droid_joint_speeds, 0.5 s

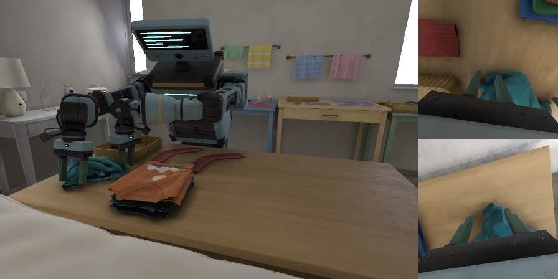R joints 113 13 -73 52 66 -84 37, 720 -137 33, 23 1 -97, 0 -100 -1, 70. L joints 117 0 -86 71 81 -91 -25, 547 -59 25, 2 0 -100, 99 -10 2, 31. Torso joints 297. Base. Camera 1242 486 354, -92 -30 -27, -31 95 0

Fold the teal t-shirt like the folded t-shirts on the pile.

[-0.01, -0.04, 0.00, -0.08, 0.00, 0.01, -0.04, 0.36, -0.02, -0.01, 0.00, -0.04, 0.00, 0.01, 0.01, 0.72, 0.000, 0.000, 0.000, 0.000]
